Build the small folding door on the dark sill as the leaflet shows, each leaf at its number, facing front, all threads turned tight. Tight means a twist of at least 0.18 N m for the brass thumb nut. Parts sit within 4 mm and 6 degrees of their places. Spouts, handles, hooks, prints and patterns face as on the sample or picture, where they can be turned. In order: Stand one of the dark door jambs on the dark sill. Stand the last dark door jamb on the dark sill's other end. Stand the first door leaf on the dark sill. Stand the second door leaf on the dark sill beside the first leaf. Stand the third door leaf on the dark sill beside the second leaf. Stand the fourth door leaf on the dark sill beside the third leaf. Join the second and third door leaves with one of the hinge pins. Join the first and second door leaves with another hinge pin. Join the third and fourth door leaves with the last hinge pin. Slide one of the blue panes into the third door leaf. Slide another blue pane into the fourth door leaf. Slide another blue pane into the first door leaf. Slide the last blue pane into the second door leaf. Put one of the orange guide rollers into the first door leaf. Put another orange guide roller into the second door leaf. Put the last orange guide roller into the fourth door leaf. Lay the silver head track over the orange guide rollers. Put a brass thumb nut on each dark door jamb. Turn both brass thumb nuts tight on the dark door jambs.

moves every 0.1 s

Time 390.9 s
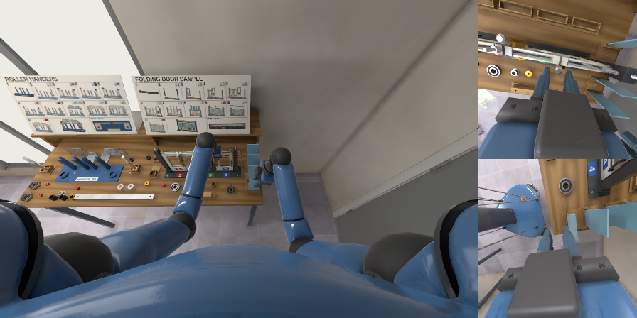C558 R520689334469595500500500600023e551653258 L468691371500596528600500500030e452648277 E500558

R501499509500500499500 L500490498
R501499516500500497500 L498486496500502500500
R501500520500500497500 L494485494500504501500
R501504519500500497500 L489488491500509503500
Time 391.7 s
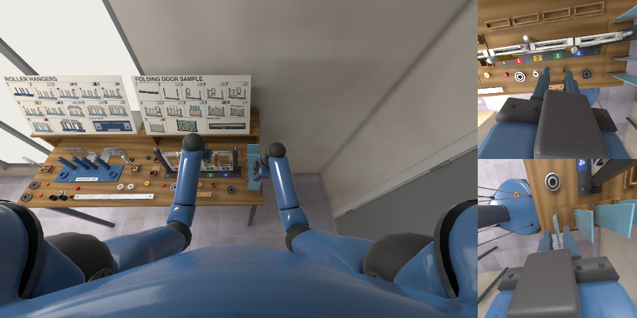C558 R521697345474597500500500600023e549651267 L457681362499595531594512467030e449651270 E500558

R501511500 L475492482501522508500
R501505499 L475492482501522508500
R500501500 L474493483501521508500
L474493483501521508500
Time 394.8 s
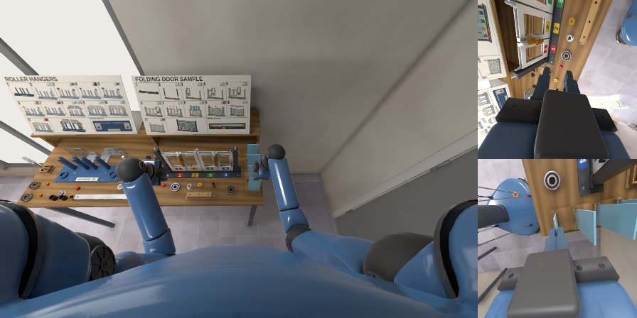C558 R521699345474597500500500600003e550652267 L419670336501592539500539408030e445654248 E500558

hold
hold
R500496500
R500491500
R500485500
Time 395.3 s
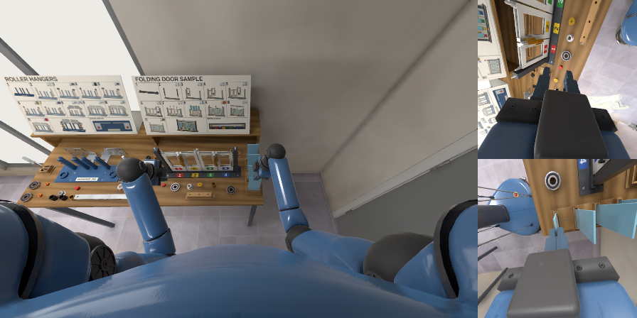C558 R521697345474597500500500600003e550652267 L419670336501592539500539408030e445654248 E500558

R500478499500499500500
R500478495
R500484488
R499492482
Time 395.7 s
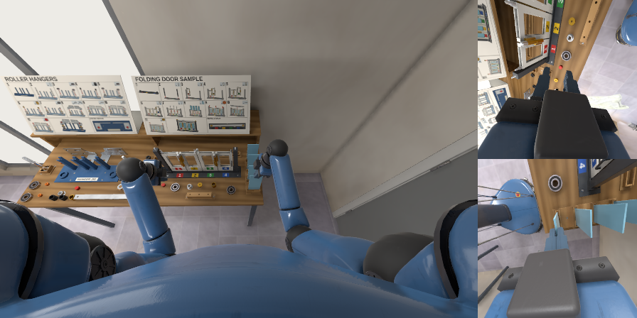C558 R521689342474597500499500600003e550652266 L419670336501592539500539408030e445654248 E500558

R497495479
R493494482
R488491491
R480485503
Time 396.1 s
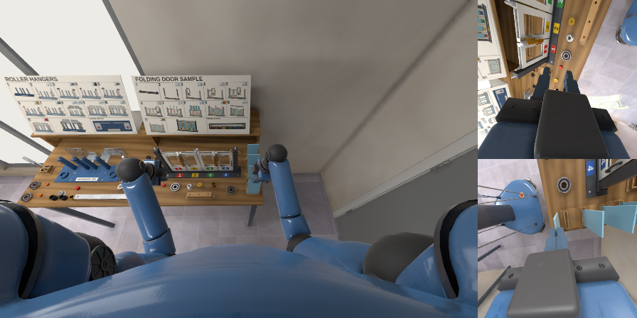C558 R518686336474597500499500600003e550653261 L419670336501592539500539408030e444654248 E500558

R471480512
R465476517
R462473519501500501500
R461471519502500502500
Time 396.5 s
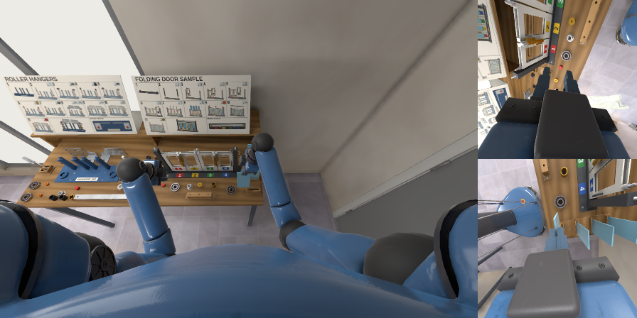C558 R504676342474597500499500600003e544650272 L419670336501592539500539408030e445654248 E500558

R460470518503500502500
R460470518504500502500
R460471519503500502500
R461471519502500502500
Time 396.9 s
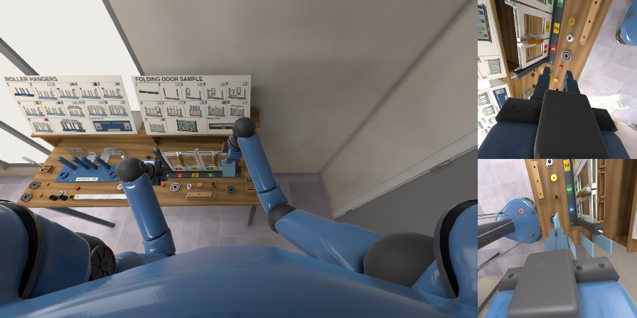C558 R486663351472596504499495600003e534643284 L419670336501592539500539408030e445654248 E500558

R461471519
R461472519500500501500
R460471518499500500500
R463473516498500499500
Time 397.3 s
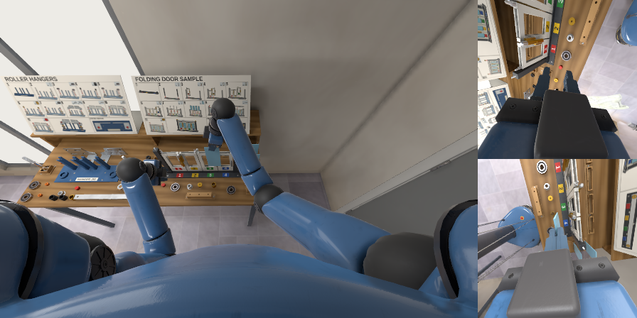C558 R468650359471596504499496600003e522632296 L419670336501592539500539408030e445654248 E500558

R468476515497500498500
R476481517497500498500
R485487522498500498500
R492493525
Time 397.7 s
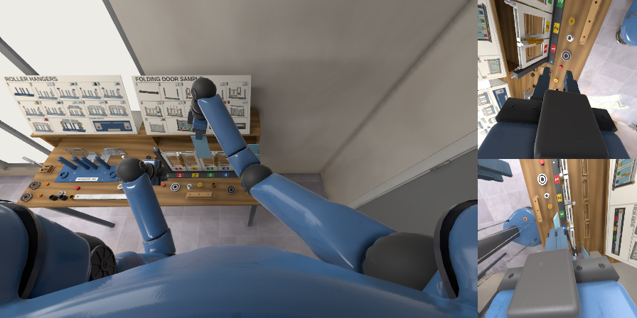C558 R457642367474597499499500600003e513617306 L419670336501592539500539408030e445654248 E500558

R497499528
R500503524
R501505516
R501504508
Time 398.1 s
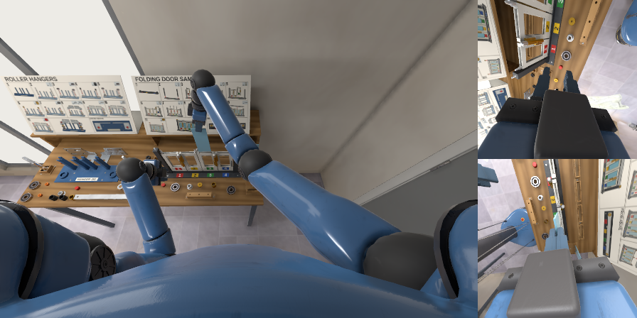C558 R456643377474597499499500600003e512609312 L419670336501592539500539408030e445654248 E500558

R500502503
R500500500
hold
hold
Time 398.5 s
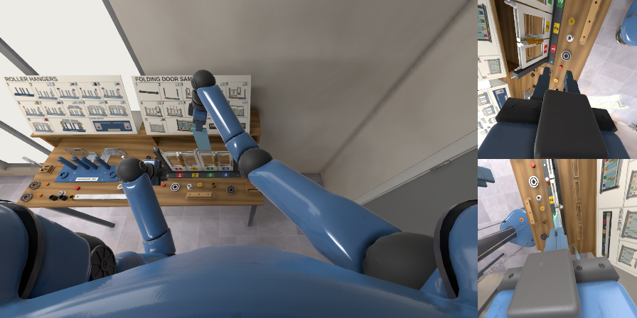C558 R457644378474597500499500600003e512609312 L419670336501592539500539408030e445654248 E500558

hold
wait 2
R500501500
R500502500500501501500
R501503499
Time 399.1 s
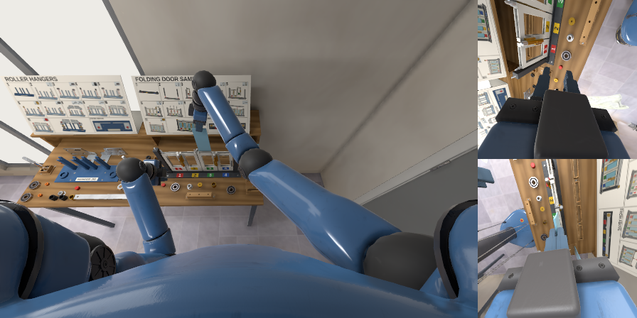C558 R457645378474596500500500600003e512609312 L419670336501592539500539408030e445654248 E500558

R501504499
R501505500
R500505500
R500504500
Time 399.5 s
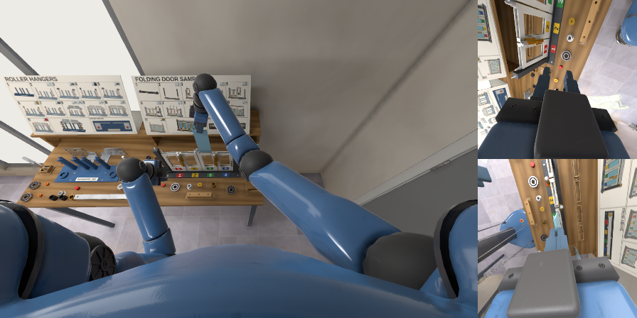C558 R457647378474596500500500600003e513610312 L419670336501592539500539408030e445654248 E500558

R500504500
R500504500
R500504500
R500504500
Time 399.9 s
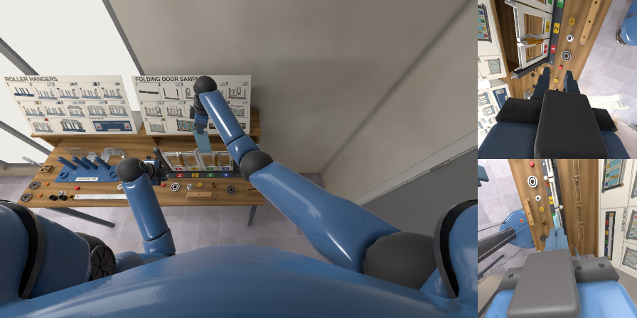C558 R457649378474596500500500600003e513610312 L419670336501592539500539408030e445654248 E500558

R500504499
R500503499
hold
hold
hold
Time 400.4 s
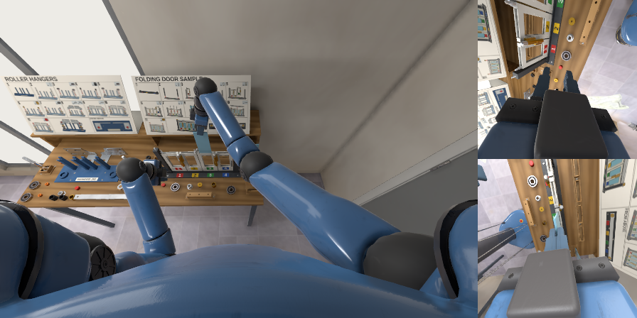C558 R457650378474596500500500600003e513611311 L419670336501592539500539408030e445654248 E500558

R501504500
R501510500
R500518500
R500524500
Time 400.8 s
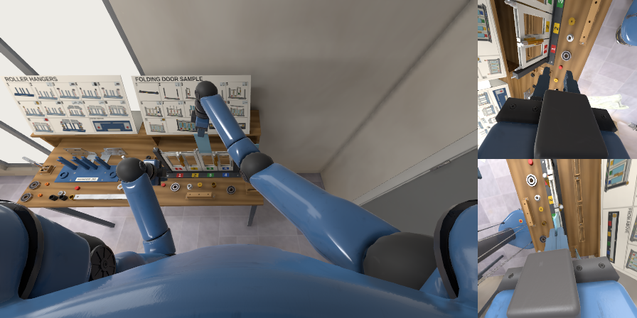C558 R457655378474596500500500600003e513612311 L419670336501592539500539408030e445654248 E500558

R500527499
R500526500
R500526500
R500527499
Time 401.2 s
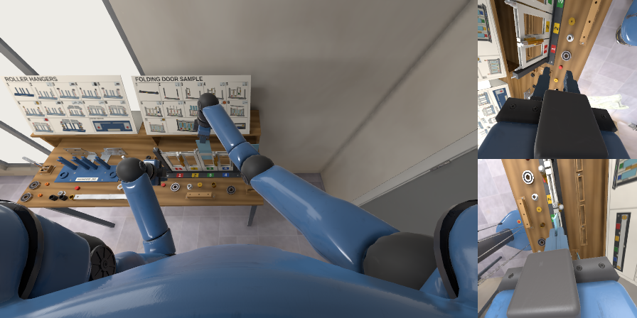C558 R457667378474596500500500600003e514614310 L419670336501592539500539408030e445654248 E500558

R500527499
R500526499
R500526500
R500525500
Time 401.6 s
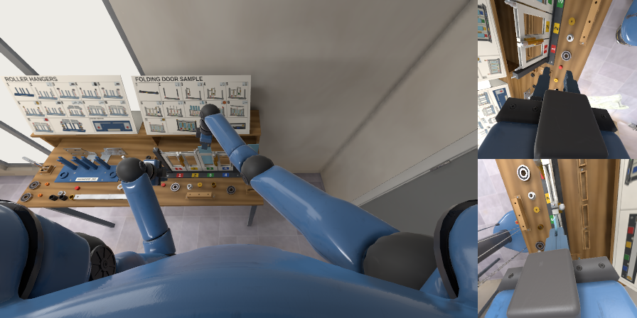C558 R457679378474596500500500600003e514613310 L419670336501592539500539408030e445654248 E500558

R500520500
R500515500
R500510500
R500506499
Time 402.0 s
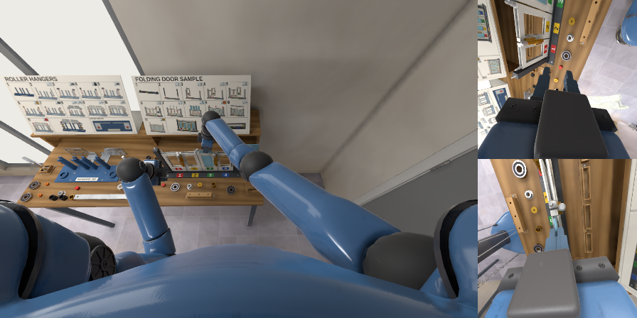C558 R457687378474596500500500600003e513610312 L419670336501592539500539408030e445654248 E500558

R500502500
R500500500
hold
hold
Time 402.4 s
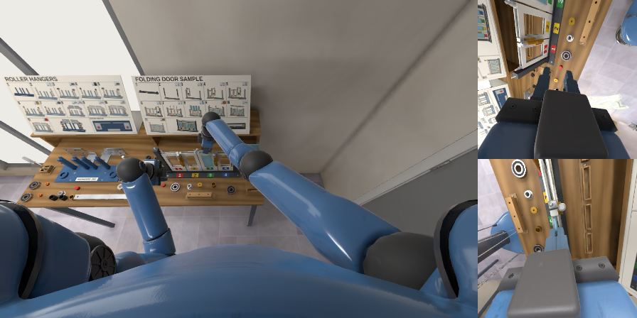C558 R457687378474596500500500600003e513610312 L419670336501592539500539408030e445654248 E500558

R500500500500500500521
hold
hold
hold
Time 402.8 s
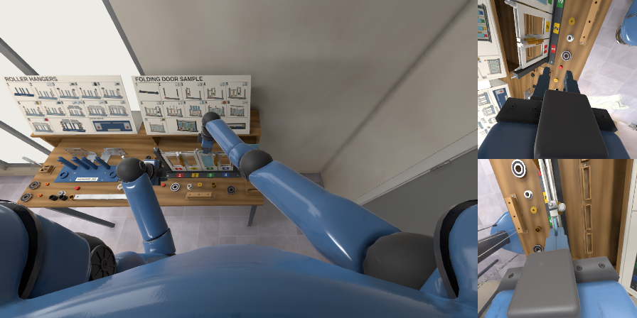C558 R457687378474596500500500600011e512610312 L419670336501592539500539408030e445654248 E500558

hold
hold
R501499499
R500494500
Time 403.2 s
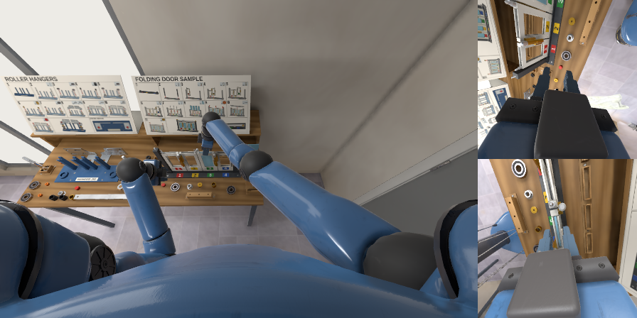C558 R457687378474596500500500600024e513610312 L419670336501592539500539408030e445654248 E500558

R500488500
R501481499
R504477498
R513478497499500501500
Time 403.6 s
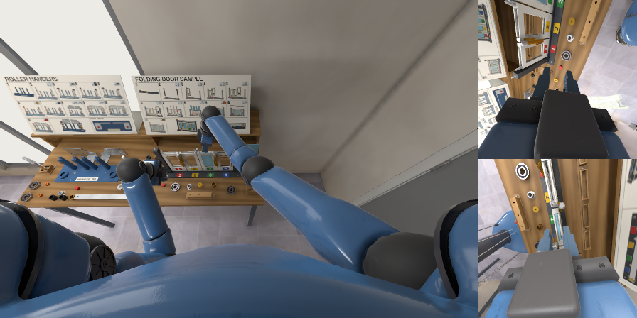C558 R458678377473596500500500600024e514614310 L419670336501592539500539408030e445654248 E500558

R523483494499500503500
R534485492500500504500
R543486490500500504500
R548493488500500504500
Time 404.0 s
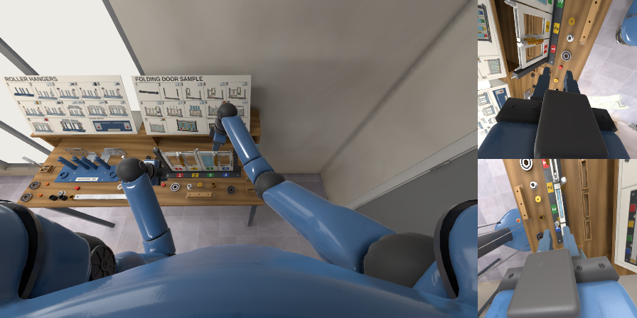C558 R471672374469595500500500600024e525627303 L419670336501592539500539408030e445654248 E500558

R550500488499500504500
R551505488499500504500
R550507488500500504500
R549511488500500504500
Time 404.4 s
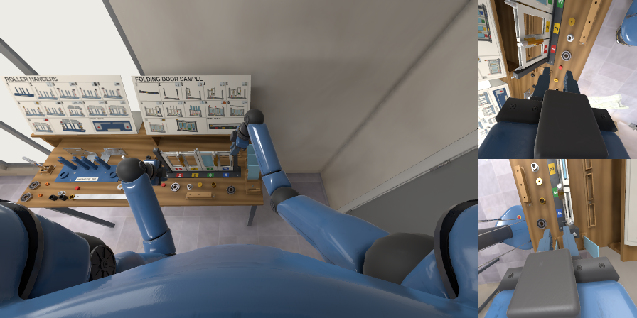C558 R496674368462593500500500600024e538638295 L419670336501592539500539408030e445654248 E500558

R548514489499500504500
R545519489499499504500
R542524490500499504500
R535526491500500504500
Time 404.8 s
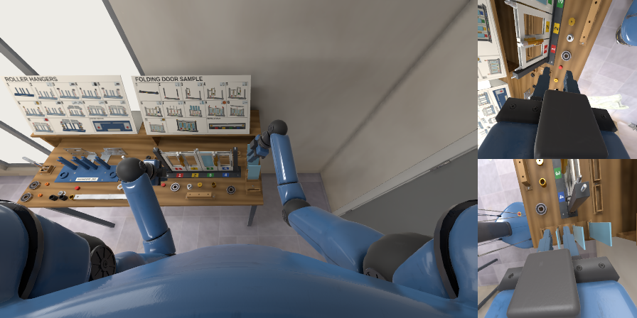C558 R515683364456590500500500600024e548644286 L419670336501592539500539408030e444654248 E500558

R527527493
R516528496500500501500
R507529498
R502523500
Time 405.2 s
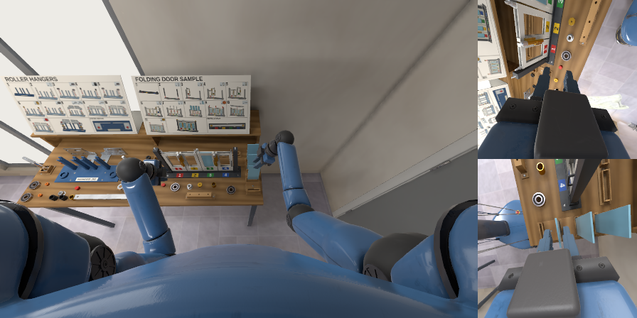C558 R521696362454589499500501600024e551646283 L419670336501592539500539408030e445654248 E500558

R501515500
R500507500
hold
hold
hold
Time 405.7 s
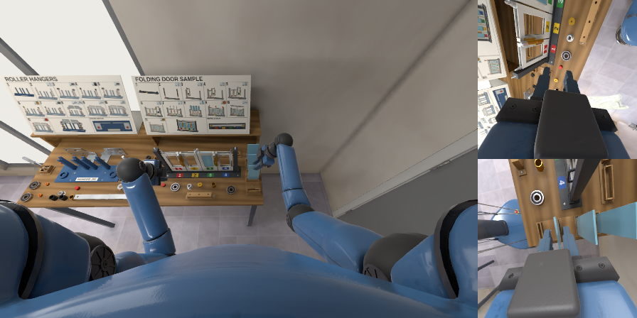C558 R521698362455589500500500600024e552646282 L419670336501592539500539408030e445654248 E500558

hold
hold
R500500499500500500476
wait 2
R500499500
hold
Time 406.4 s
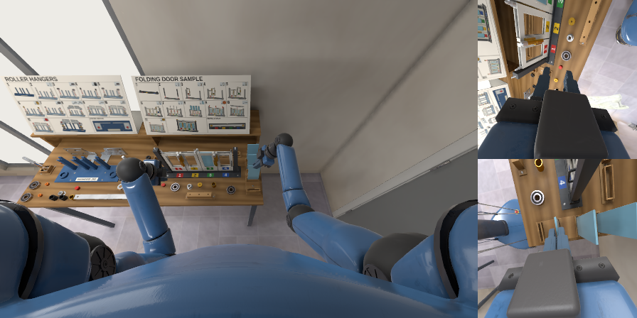C558 R521698362455589500500500600004e552646282 L419670336501592539500539408030e445654248 E500558

hold
hold
hold
R500497500
R500492501
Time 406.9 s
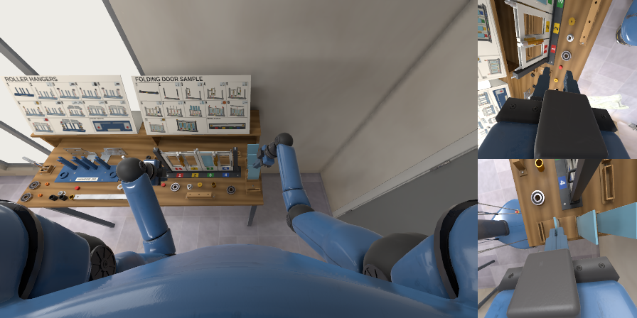C558 R521697362455589499500501600003e552646282 L419670336501592539500539408030e445654248 E500558

R500483501
R499474500
R494469499
R486469497
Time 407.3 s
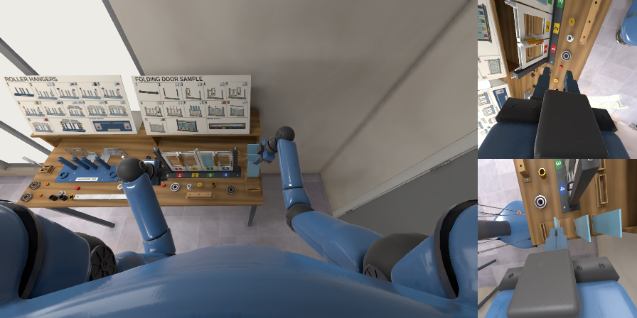C558 R519686362455589500500500600003e551646283 L419670336501592539500539408030e444654248 E500558

R478467495
R472463494
R468461495
R467460498
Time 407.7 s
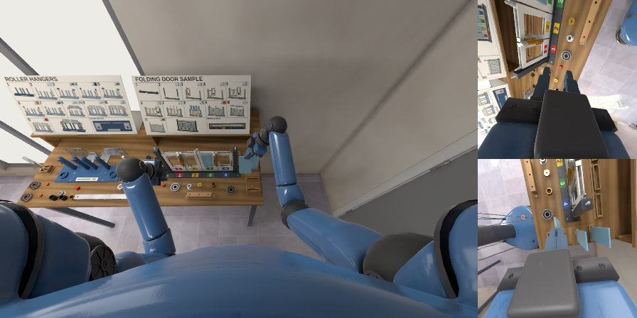C558 R507670360455589500500500600003e547645285 L419670336501592539500539408030e445654248 E500558

R467460503
R468461509
R469462516
R470463521
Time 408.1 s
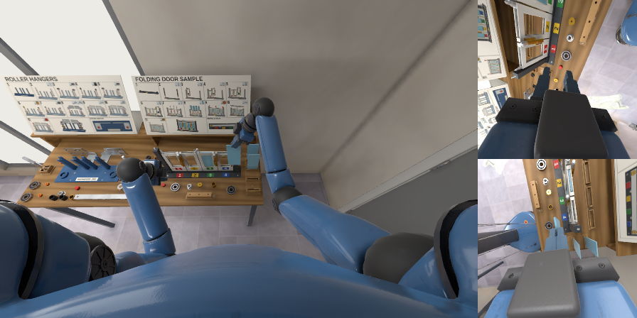C558 R493653365455589499500500600003e540638295 L419670336501592539500539408030e445654248 E500558

R472465523
R474468523
R478473520
R484481515
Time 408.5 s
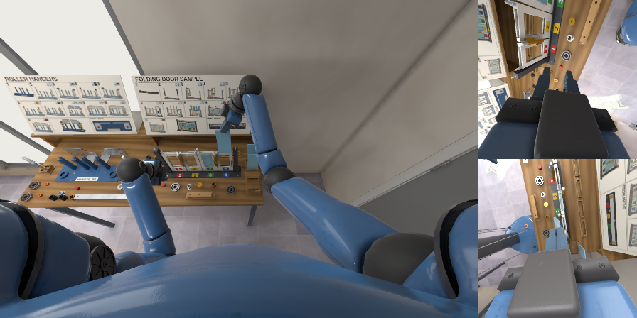C558 R483641373455589499500501600003e532627307 L419670336501592539500539408030e445654248 E500558

R490491512
R496499510
R499502506
R500502503
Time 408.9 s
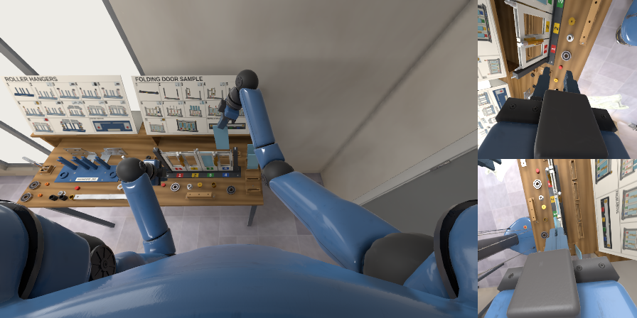C558 R480640378455589499500500600003e530622310 L419670336501592539500539408030e445654248 E500558

hold
hold
hold
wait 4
R500501499
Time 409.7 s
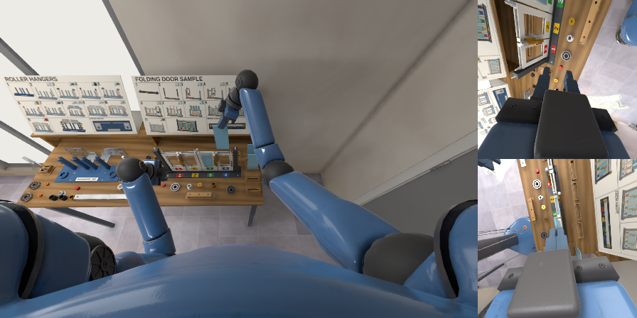C558 R480640378455589500500500600003e530622310 L419670336501592539500539408030e445654248 E500558

R500502499
R500504499
R500505499
R500505499
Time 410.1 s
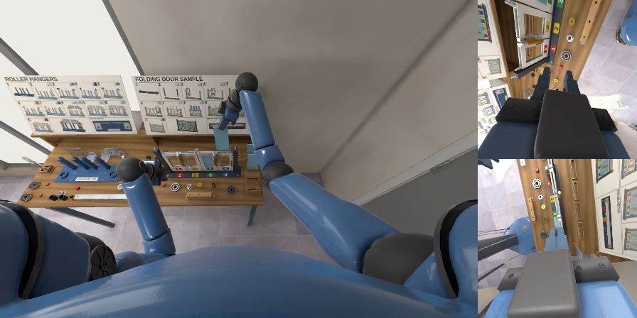C558 R480642378455589500500500600003e531623310 L419670336501592539500539408030e445654248 E500558

R500504500501500500500
R500505500
R500505500
R500504499
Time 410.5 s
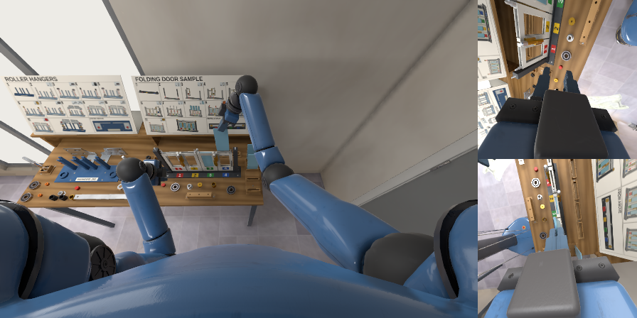C558 R480644378455589500500500600003e531624309 L419670336501592539500539408030e445654248 E500558

R500504499
R500505500
R500505500
R500505500
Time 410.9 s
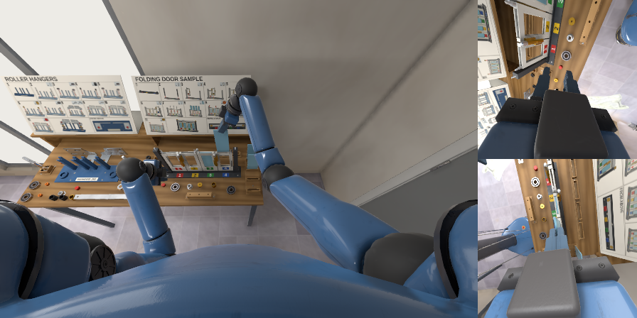C558 R480646378455589500500499600003e531625308 L419670336501592539500539408030e445654248 E500558

R500505500
R500505499
R500505499
R500504500
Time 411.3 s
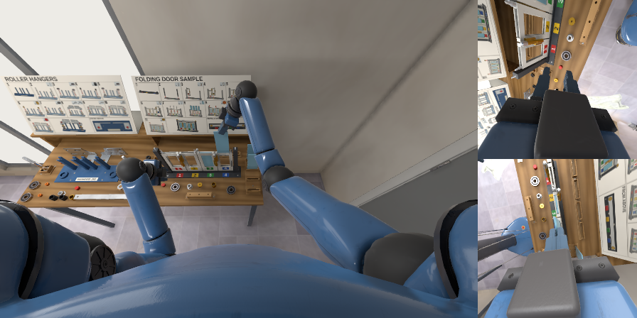C558 R480649378455589500500500600003e531626307 L419670336501592539500539408030e445654248 E500558

R500503500
R501502500
hold
R500500500
hold
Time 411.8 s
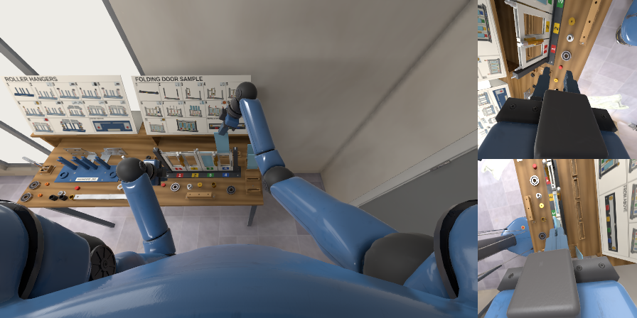C558 R480650378455589500500500600003e532626307 L419670336501592539500539408030e445654248 E500558

hold
hold
R500504500
R500510500
R500518499
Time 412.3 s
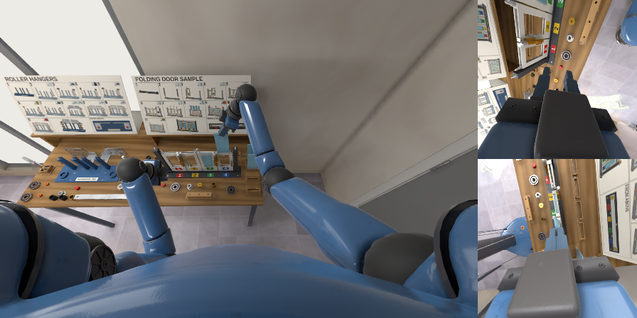C558 R480653378455589500500499600003e532627307 L419670336501592539500539408030e445654248 E500558

R500524499
R500527500
R500526500
R500526500
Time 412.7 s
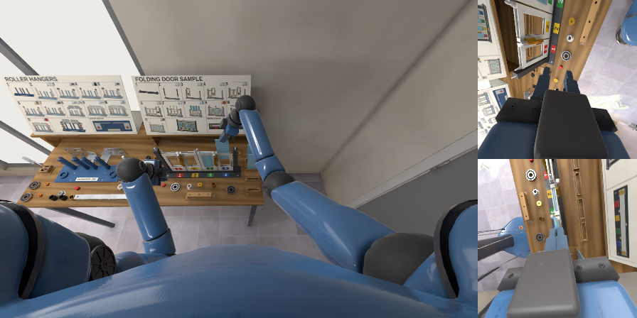C558 R480665378455589500500500600003e532629304 L419670336501592539500539408030e445654248 E500558

R500527500
R500527500
R501526500
R500526499
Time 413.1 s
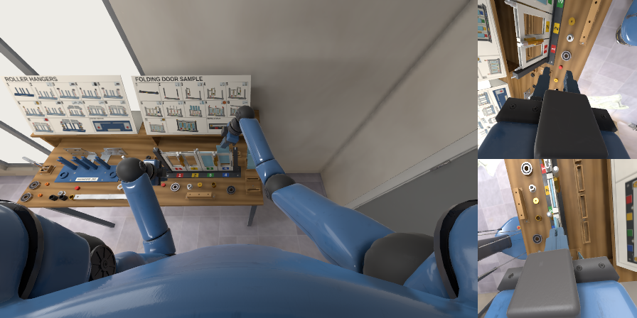C558 R480677378455589500500500600003e533631303 L419670336501592539500539408030e445654248 E500558

R500525499
R500521499
R500515500
R500510500
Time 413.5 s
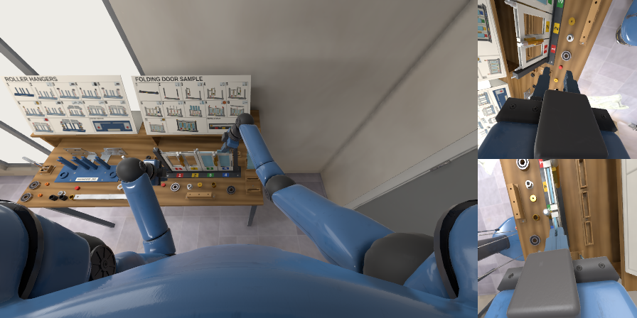C558 R480685378455589500500500600003e533631302 L419670336501592539500539408030e445654248 E500558

R500506500
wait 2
R500500500
hold
R500500500500500500521
hold
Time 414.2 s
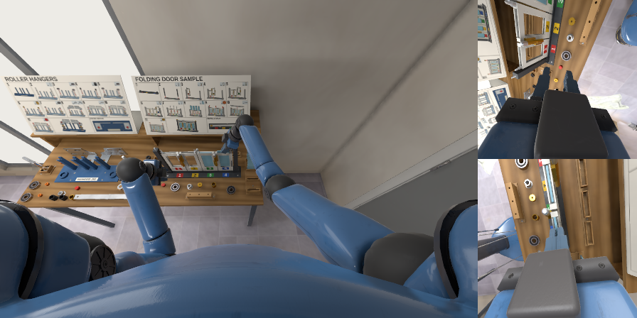C558 R480687378455589500500500600003e533631302 L419670336501592539500539408030e445654248 E500558

hold
hold
hold
hold
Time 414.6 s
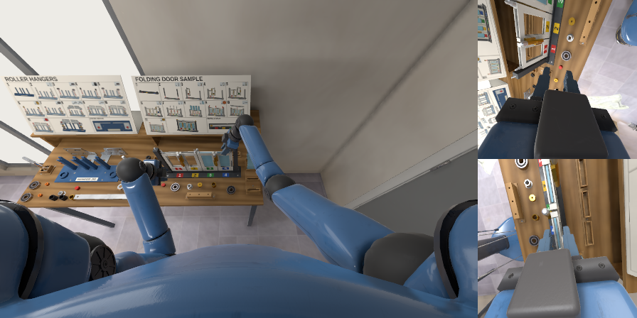C558 R480687378455589500500500600024e533631302 L419670336501592539500539408030e445654248 E500558

R500499499
R500494499
R501488500
R502480499
